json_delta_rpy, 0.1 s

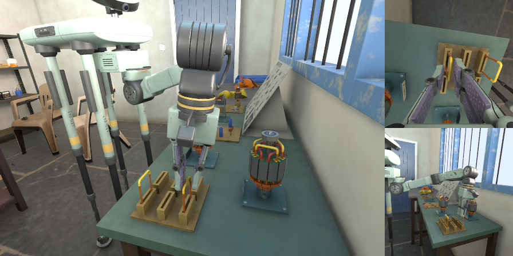R 671 -427 104, -14 -4 -99, -96 -24 14, 18. Base. Camera 822 -716 341, -40 84 -37, 91 41 -5

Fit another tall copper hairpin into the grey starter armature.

{"arm": {"grip": 0.00}}
